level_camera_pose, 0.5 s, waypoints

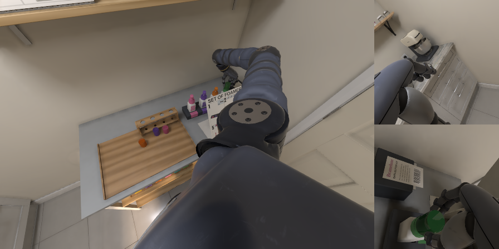R 277 538 711, 1 100 0, 100 -1 4, 32, tips 15 23 124, 24 71 125, 7 69 125, -10 43 56, -22 42 51. L -553 315 -188, -33 94 10, 90 34 -26, 96, tips 15 12 123, 21 -106 124, 4 -106 125, -13 -107 122, -28 -104 102. Base. Head -54 55. Camera 706, 0 82 57, 100 0 0
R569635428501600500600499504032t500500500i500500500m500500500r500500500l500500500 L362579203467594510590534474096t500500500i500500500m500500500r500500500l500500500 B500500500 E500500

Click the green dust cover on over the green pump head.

R569636428501600500600499504054t500486500i500514500m500515500r500498502l501498502
